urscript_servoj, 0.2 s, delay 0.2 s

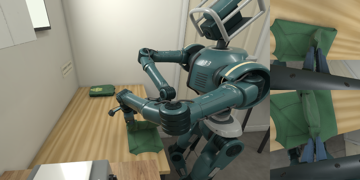R joints 96 -2 -112 109 -97 86 -74, 325 6 934, 20 -28 -94, 5 -95 30, 7. L joints 83 22 -97 84 -79 68 61, 463 12 934, -15 -31 -94, 7 -95 30, 7. Torso joints 450. Base. Camera 483 679 1458, -6 -90 -44, -100 7 -2
servoj([1.6693, -0.0314, -1.9624, 1.8958, -1.6920, 1.5069, -1.2876]) # right
rq_move(240) # right
servoj([1.4471, 0.3912, -1.6985, 1.4719, -1.3702, 1.1869, 1.0605]) # left
rq_move(239) # left
set_torso([0.450])
set_base([0.000, 0.000, 0.0000])

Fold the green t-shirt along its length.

servoj([1.6147, -0.1714, -2.0079, 1.7349, -1.6672, 1.5606, -1.3133]) # right
rq_move(243) # right
servoj([1.3689, 0.4988, -1.6788, 1.5101, -1.3661, 1.0979, 0.9513]) # left
rq_move(242) # left
